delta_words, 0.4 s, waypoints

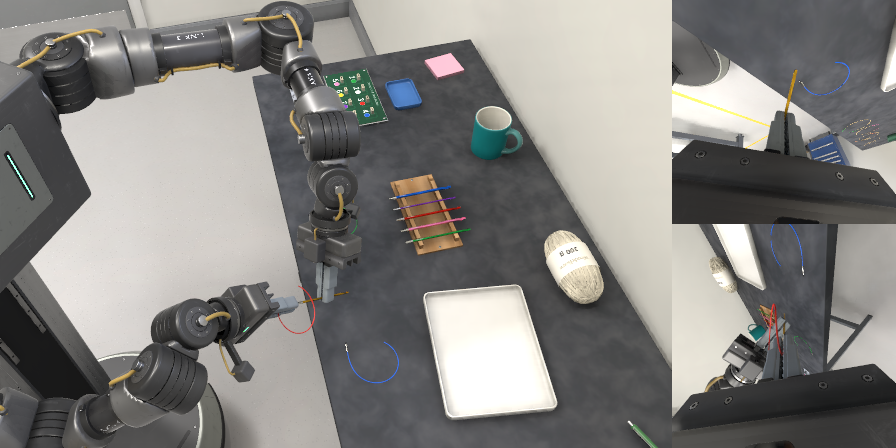R -106 931 570, 64 57 52, -61 79 -12, 2. L -47 979 621, -8 86 -50, 75 -28 -60, 3. Camera 1081, -2 78 62, 100 3 0

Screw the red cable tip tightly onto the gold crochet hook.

R left 1 open 26 L right 0 tipaway 0 close 2
